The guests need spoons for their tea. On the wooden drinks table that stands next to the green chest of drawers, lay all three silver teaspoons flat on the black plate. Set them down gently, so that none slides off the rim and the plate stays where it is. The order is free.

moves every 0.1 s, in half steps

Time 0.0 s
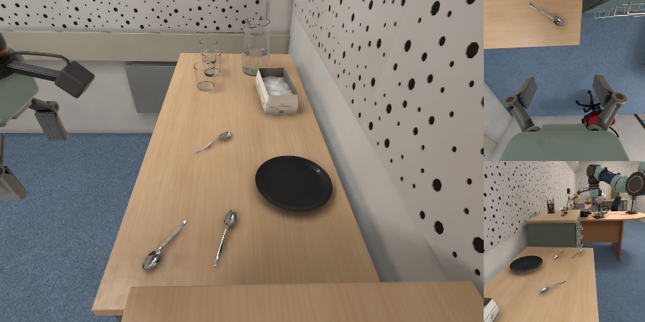C542 R439562315500600500504500400096e388526367

hold
B505499500
B518496500
B533492500
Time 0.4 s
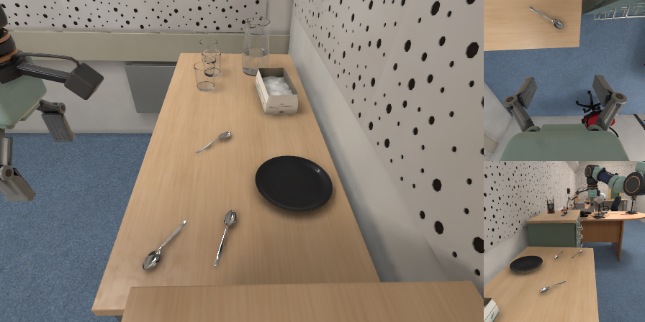C542 R443562314500600500504500400096e391526367

B543490500
B544490500
B535492500
B521495500
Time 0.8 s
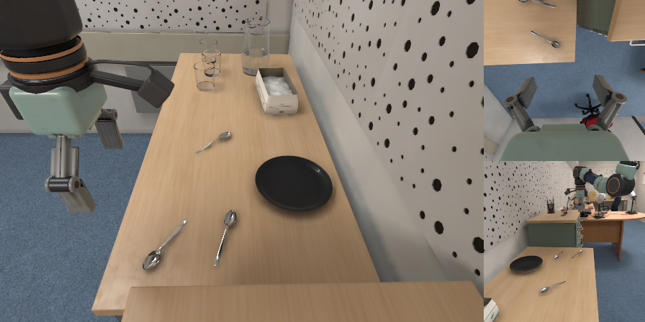C542 R461562311500600500504500400096e408526363

hold
hold
hold
hold
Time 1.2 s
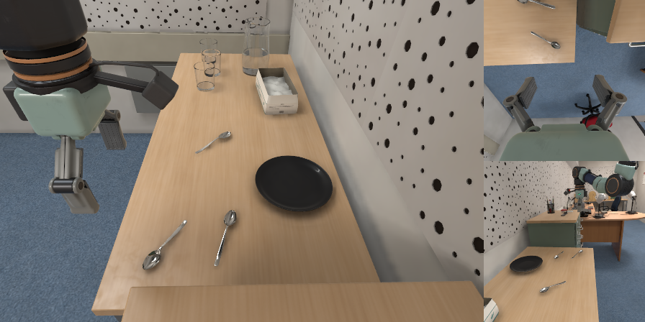C542 R461562311500600500504500400096e410526363

hold
R500500500500498500460
R500502506500488500460
R502506511500476500460
R502510517500466500460
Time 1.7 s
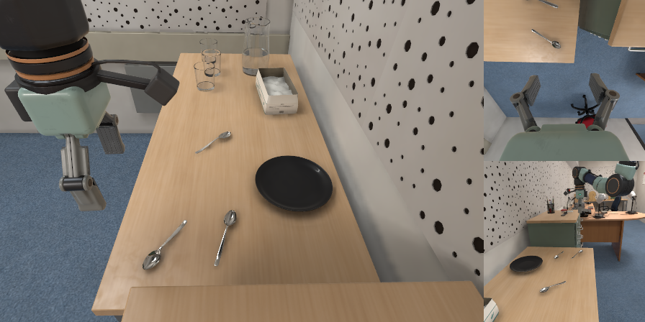C542 R461562312500600500513500401079e410526364

R502512520500462500460
R502514523500462500469
R503514521500462500500
R500516521500462500500
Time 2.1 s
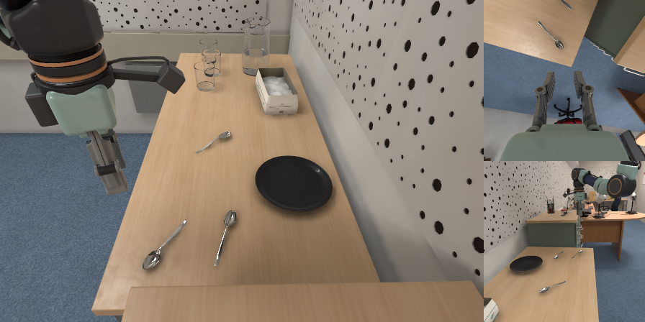C542 R461565316500600500541500409035e408527367

R500516521500464500500
R503518521500462500500
R503520521500462500500
R500522521500462500500
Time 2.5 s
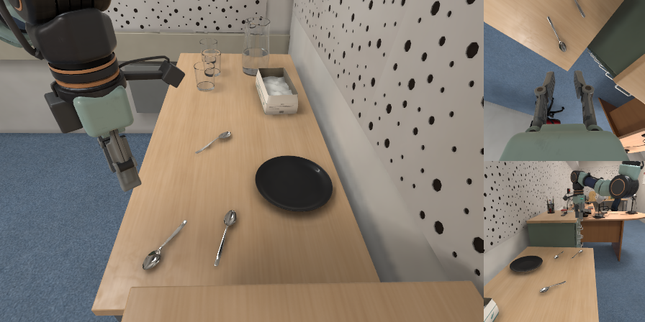C542 R462568320500600500562500422035e406528370

R502522520501462499500
R502524520501462499500
R502522520500464500500
R501516516500470500500
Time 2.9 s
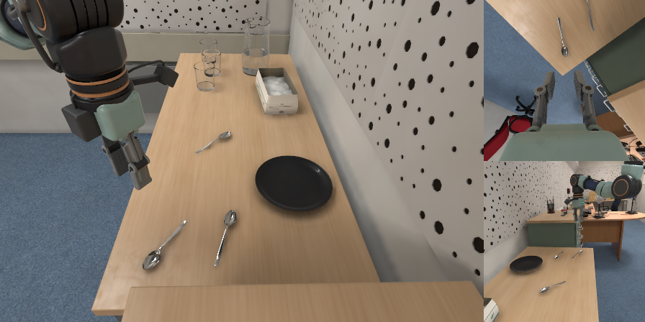C542 R462574325500600500583500444035e404529373

R501512510500476500500
R500508506500486500500
hold
hold
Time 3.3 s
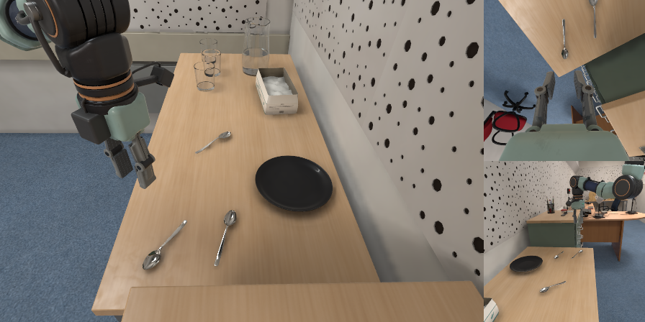C542 R462576327500600500589500455035e403529373

hold
R500502500
R500510500e500510500
R500522500e500524500
R500534500e500536500
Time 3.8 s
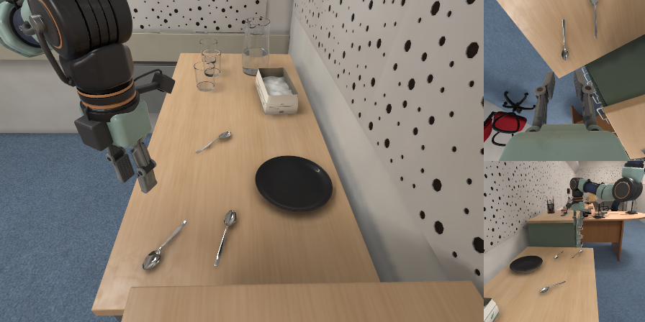C542 R462579327500600500589500454035e403531373

R500542500e500540500
R500550500e499542501
R500550500e499542501
R500548500e499542501
